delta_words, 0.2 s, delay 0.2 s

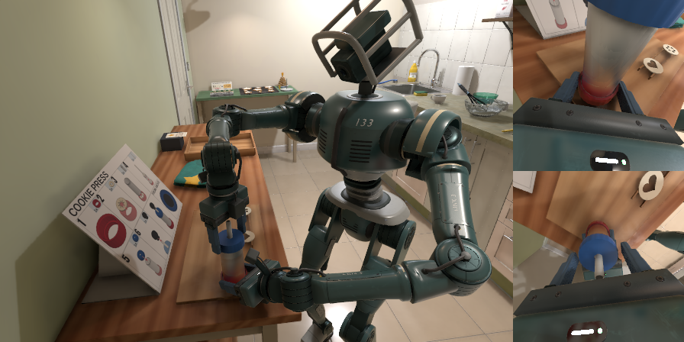R -85 434 535, 1 100 0, 61 -1 79, 78. L -81 552 529, -67 42 61, 68 1 73, 67. Base. Camera 582, -2 44 90, 100 5 0

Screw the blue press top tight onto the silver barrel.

R down 2 ccw 15 L right 0 tipaway 0 close 10 B500500500
